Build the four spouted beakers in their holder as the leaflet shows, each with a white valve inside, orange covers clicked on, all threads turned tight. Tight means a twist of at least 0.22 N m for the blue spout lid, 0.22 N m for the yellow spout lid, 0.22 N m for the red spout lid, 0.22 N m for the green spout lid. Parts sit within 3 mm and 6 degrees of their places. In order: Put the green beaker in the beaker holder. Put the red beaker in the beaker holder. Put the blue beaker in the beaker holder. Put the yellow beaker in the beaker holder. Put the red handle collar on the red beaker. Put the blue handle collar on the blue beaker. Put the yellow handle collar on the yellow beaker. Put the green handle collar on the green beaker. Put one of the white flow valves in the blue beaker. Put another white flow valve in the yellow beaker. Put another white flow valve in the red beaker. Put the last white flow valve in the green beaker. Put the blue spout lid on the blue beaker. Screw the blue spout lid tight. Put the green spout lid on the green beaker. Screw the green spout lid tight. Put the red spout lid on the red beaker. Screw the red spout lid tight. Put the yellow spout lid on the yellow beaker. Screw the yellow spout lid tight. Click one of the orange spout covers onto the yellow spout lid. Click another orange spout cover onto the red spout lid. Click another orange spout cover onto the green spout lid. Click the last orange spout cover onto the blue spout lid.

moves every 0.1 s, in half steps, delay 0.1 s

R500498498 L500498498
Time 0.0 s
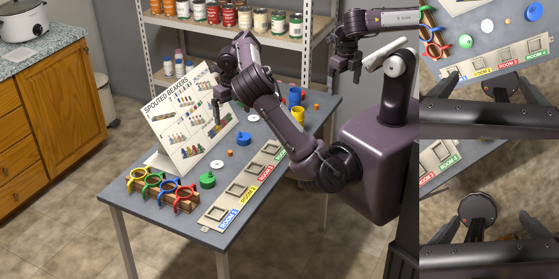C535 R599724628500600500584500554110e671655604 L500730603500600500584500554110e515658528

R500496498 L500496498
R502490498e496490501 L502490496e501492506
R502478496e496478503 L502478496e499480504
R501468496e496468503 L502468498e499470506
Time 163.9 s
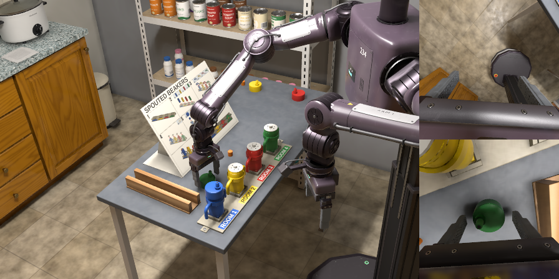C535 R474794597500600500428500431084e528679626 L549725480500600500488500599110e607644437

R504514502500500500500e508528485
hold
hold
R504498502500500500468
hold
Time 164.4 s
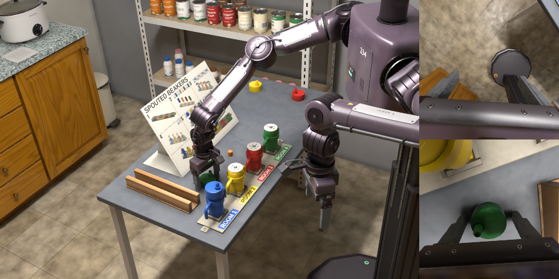C535 R474796597500600500428500431084e529682625 L549725480500600500488500599110e607644437

hold
hold
hold
hold
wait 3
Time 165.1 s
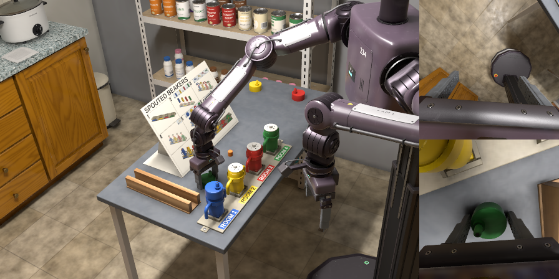C535 R474796597500600500428500431059e529682625 L549725480500600500488500599110e607644437

hold
hold
R504498502500500500492
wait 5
R504478502
R505454505500502500500
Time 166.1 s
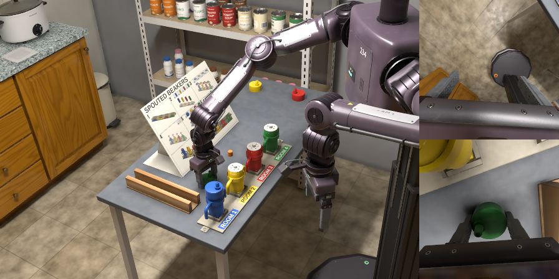C535 R474796597500600500428501431058e529682625 L549725480500600500488500599110e607644437

R518428514500512500500
R537414525498522500500
R556414539498528500500
R572424551500534500500e527452602
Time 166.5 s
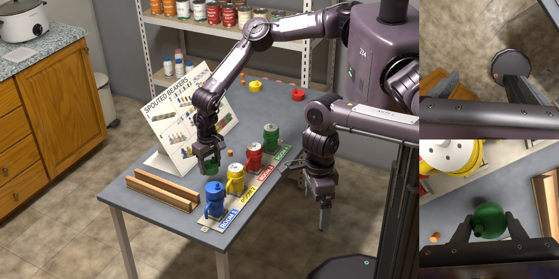C535 R479780600500600500420500439058e528672638 L549725480500600500488500599110e607644437

R583438559500540498500e534462595
R587448559500542498500
R589456562500542498500
R591458562500544498500
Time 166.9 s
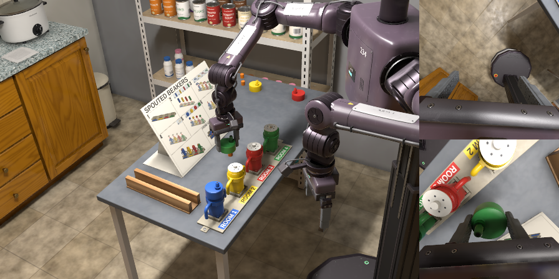C535 R499765614500600500405500469058e540662667 L549725481500600500488500599110e606644437

R591460564500544498500
R591460564500544500500
R593464562500542500500
R593470562500540498500
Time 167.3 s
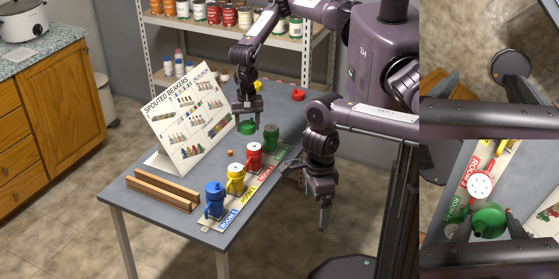C535 R516758626499600500400499498058e553660680 L549725481500600500488500599110e606644437

R591484562500536498500
R584504557500530498500
R556524537500520500500
R526534517500512500500
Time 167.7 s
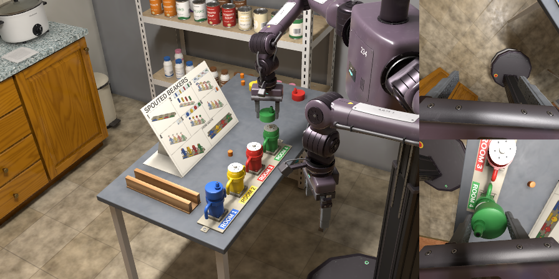C535 R536757640500600500403500524058e578661694 L549725481500600500488500599110e606644437

R507524505
R502508500
R502498498500500500500
hold
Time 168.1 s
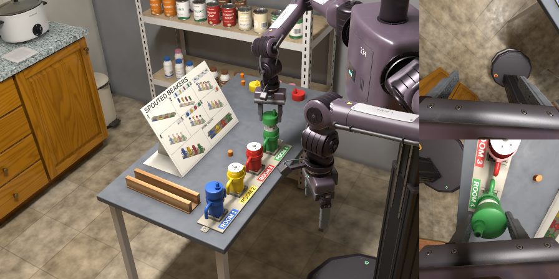C535 R536760640500600500404500527058e578662694 L549725481500600500488500599110e606644437

R504500501
R504512501
R504526501
R502532498500502500500
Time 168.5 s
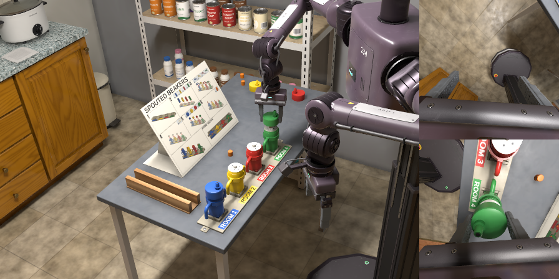C535 R537763640500600500404500527058e577662693 L549725481500600500488500599110e606644437

R502528498e483502494
R504524501e485498494
R502516500
R504508501
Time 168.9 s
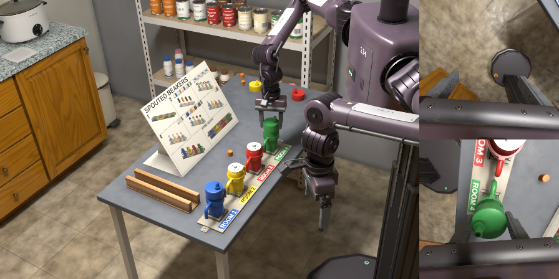C535 R537769640500600500404500528058e574662692 L549725481500600500488500599110e606644437

R504502501
hold
hold
R504502501500508500500
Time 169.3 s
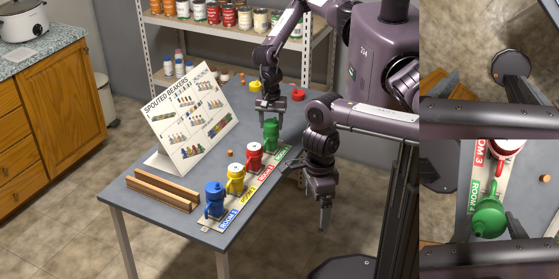C535 R537769640500600500404500528058e574662692 L549725481500600500488500599110e606643437

R504502501500518500500
R504502501500538500500
R504502502500558500500
R504502502500584500500
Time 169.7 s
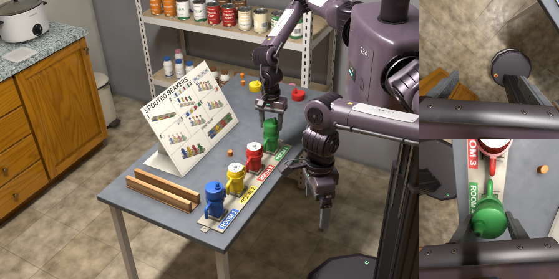C535 R537769640500600500415500552058e574663692 L549725481500600500488500599110e606643437

R504504501500602500500
R504504501500610500500
R504504501500612500500
R504504502498614500500
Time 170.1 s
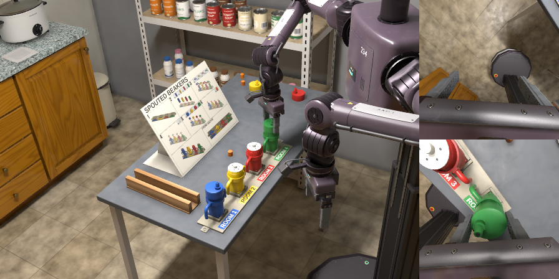C535 R537769640500600500478500598058e575663692 L549725481500600500488500599110e606643437

R504504502498610500500e498498500
R504504501500592500500
R504502501500568500511
R504502501500538500500
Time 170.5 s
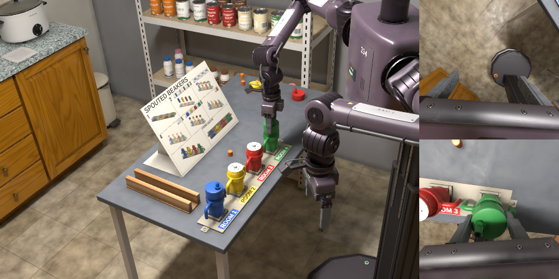C535 R537769640500600500540500592058e575663693 L549725481500600500488500599110e606643437

hold
hold
hold
R502500500
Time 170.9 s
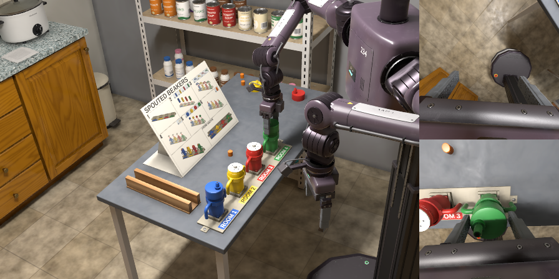C535 R537769640500600500549500587069e575663693 L549725481500600500488500599110e606643437

R502500500500494500500
R502498500500470500500
R502498500500440500500
R502498500500414500500
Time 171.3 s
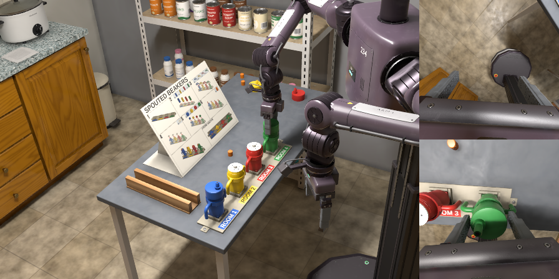C535 R537769640500600500528500596069e575663693 L549725481500600500488500599110e606643437

R502500500500400500500
R502500500500394500500
R502498500500392500500e492494499
R502498500500392500500
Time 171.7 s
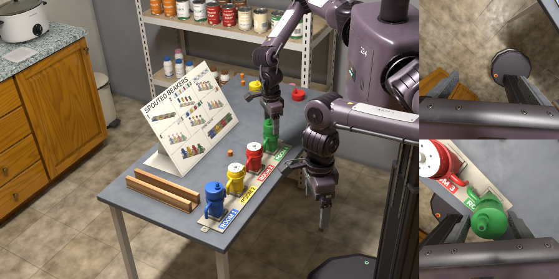C535 R537769640500600500451500587069e575663692 L549725481500600500488500599110e606644437

R500498500500392500500
R502500500500392500500
R502500500500392502500
R502498500500392502500
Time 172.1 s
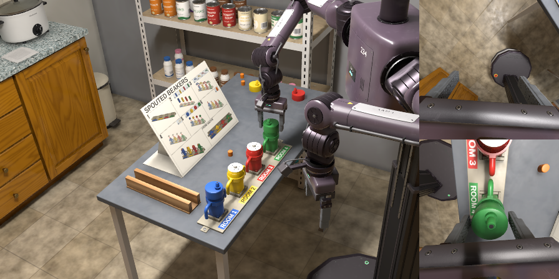C535 R537769640500600500403500524069e574663692 L549725481500600500488500599110e606644437

R502498500500392500500e492494499
R502500500500394500500
R502500500500394502500
R502498500500392500500
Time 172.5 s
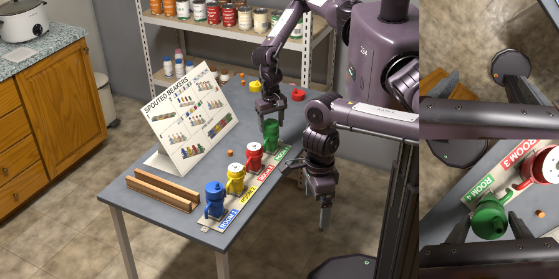C535 R537769640500600500416500446069e574662692 L549725481500600500488500599110e606643437

R502498500500392500500
R502500500500392502500
R502500500500392502500e492494497
R502498500500392500500
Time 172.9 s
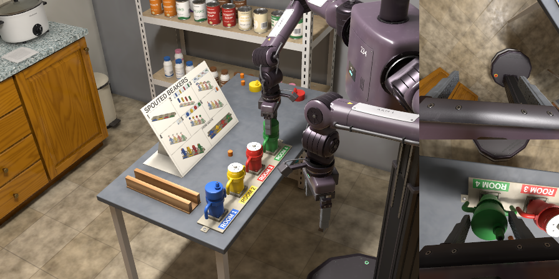C535 R537769640500600500473500404069e574663692 L549725481500600500488500599110e606643437

R500498500500392500500
R504500501500392500500
R504498501500392500500
R502498500500392500500
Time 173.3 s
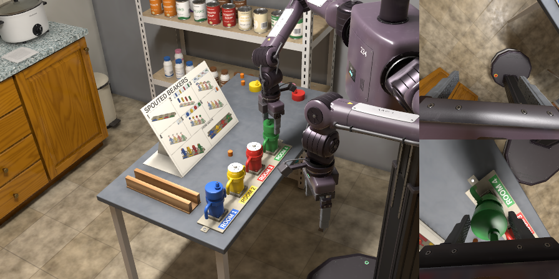C535 R537769640500600500552500415069e574662692 L549725481500600500488500599110e606644437

R502500500500392500500
R502500500500394500500
R502498500500396500500
R502498500500406500500
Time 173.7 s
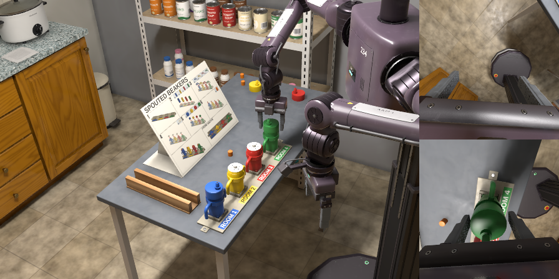C535 R537769640500600500599500489069e574662692 L549725481500600500488500599110e606644437

R502498500500424500483
R502498500500456500500
hold
R502500500
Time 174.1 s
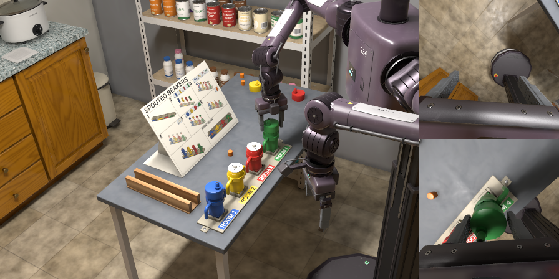C535 R537769640500600500597500525059e574662692 L549725481500600500488500599110e606644437

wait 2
R502500500500502500492
R502500500500508502500
R502500500500518502500
R502500500500538500500
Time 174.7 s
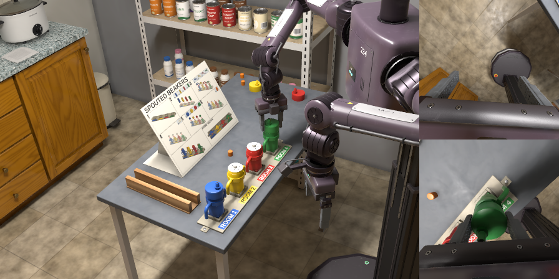C535 R537769640500600500597500522059e574662692 L549725481500600500488500599110e606644437

R502500500500558500500
R502500500500580500500
R502500500500598500500
R504500501500606502500e498498500
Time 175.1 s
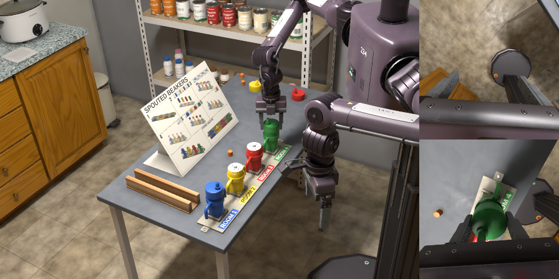C535 R537769640501600500596500471059e574663692 L549725481500600500488500599110e606644437

R504500501500608502500
R502502500500610500500
R502502502500610500500
R502500502500608500500
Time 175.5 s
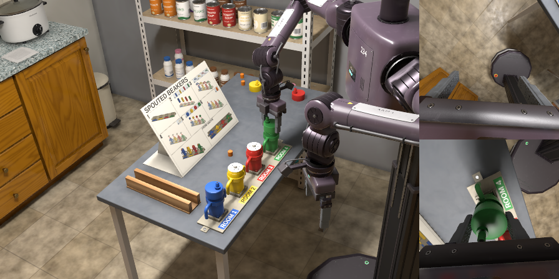C535 R537769640500600500543500410059e574663692 L549725481500600500488500599110e606643437

R504500502500608500500
R504502502500608500500
R504502501502608498500e486500496
R504502501502608498500
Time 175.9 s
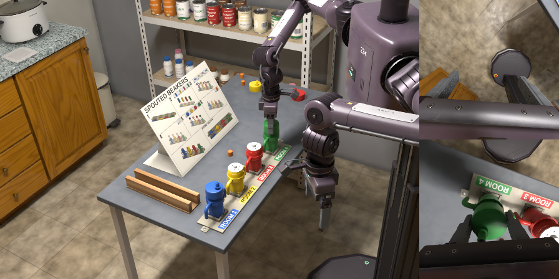C535 R537770640499600499464499407059e575663692 L549725481500600500488500599110e606643437

R504502502500608498500
R504502502500608498500
R504500501500608498500
R506500501500608498500e489498495
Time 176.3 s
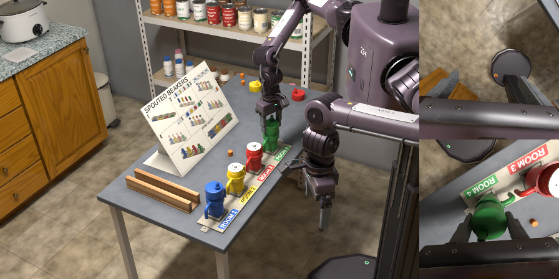C535 R536770640499600499407499463059e575664693 L549725481500600500488500599110e606644437

R506502501500608498500
R504500501500608498500
R504500501500608498500
R504502501500608498500
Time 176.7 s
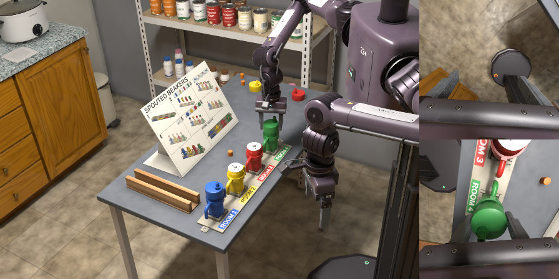C535 R537770640499600500406499534059e575663693 L549725481500600500488500599110e606644437

R504502501498608498500
R504502501498608498500
R504502501498610498500
R504502499498610498500
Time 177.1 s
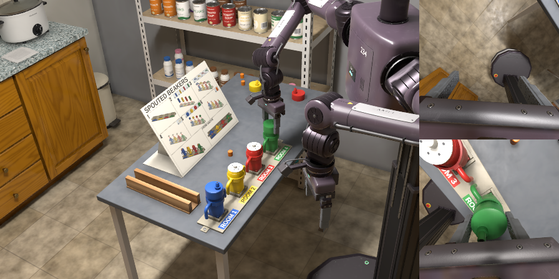C535 R537770640499600500460499592059e575664693 L549725481500600500488500599110e606644437

R504502499498604498500e490498497
R504502499498588500500
R504500501498566500500
R504500501498536500500
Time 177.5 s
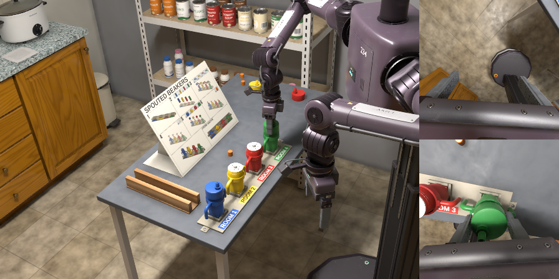C535 R537770640500600501540500592059e575664692 L549725481500600500488500599110e606644437

hold
R502500498
hold
R502500498500500498510
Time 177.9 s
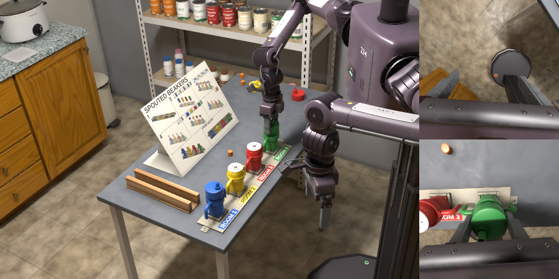C535 R537770640499600500549500587059e575664693 L549725481500600500488500599110e606644437

hold
hold
hold
R500500500498494500500
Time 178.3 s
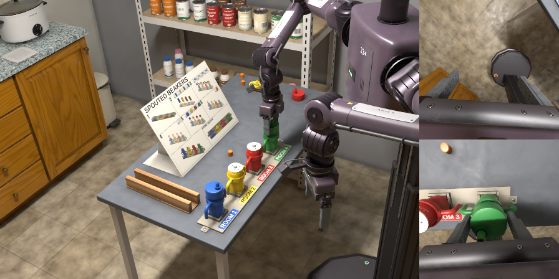C535 R537770640500600501550499587069e575664692 L549725481500600500488500599110e606644437

R500500500498468500500
R502498500500438502500
R502498500500414502500
R502498500500398500500
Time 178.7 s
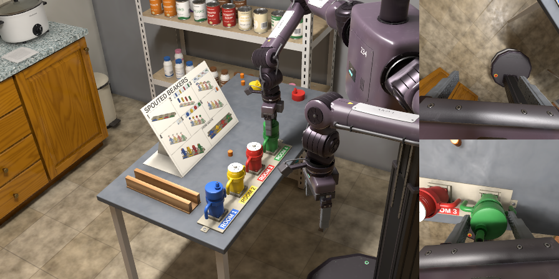C535 R537770640500600500527500596069e575664692 L549725481500600500488500599110e606644437

R502500500500390500500
R502500500500390500500e491498495
R502500500502390500500
R500498500500388500500
